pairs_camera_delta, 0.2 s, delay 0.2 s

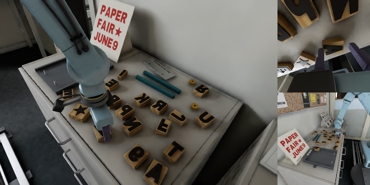R -116 83 500, -2 74 67, 46 60 -65, 61. Base. Camera 434, 2 -74 -67

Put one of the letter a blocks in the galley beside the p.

position x=+1 y=+18 z=+13 rotation rx=-0.2 ry=-0.1 rz=+0.1
